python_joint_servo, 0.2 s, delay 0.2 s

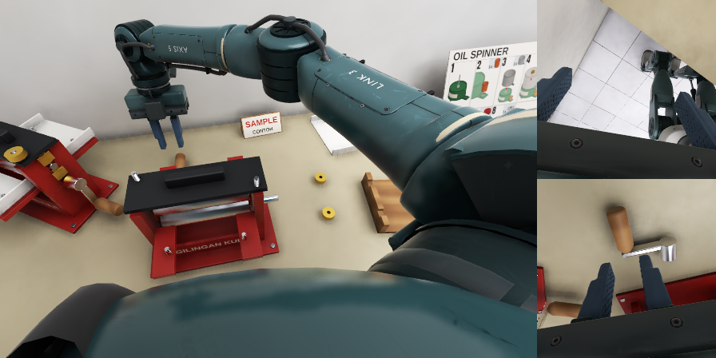R joints 87 7 -96 40 -78 90 -124, 583 -89 94, -18 8 -98, -40 -92 0, 28. L joints 14 119 13 112 127 -103 26, 299 387 377, 0 0 -100, 0 -100 0, 110. Torso joints 378. Base. Head -33 51. Camera 93 -41 500, 53 -34 -78, -54 -84 0
right.servo_j([1.510, 0.124, -1.676, 0.690, -1.359, 1.568, -2.171])
right.gripper.move(0.028)
left.servo_j([0.246, 2.070, 0.227, 1.951, 2.221, -1.798, 0.453])
left.gripper.move(0.110)
torso.move(0.378)
base.move(0.000, 0.000, 0.000)
head.move(-0.567, 0.889)

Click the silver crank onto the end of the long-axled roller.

right.servo_j([1.442, 0.104, -1.691, 0.664, -1.382, 1.504, -2.182])
right.gripper.move(0.044)
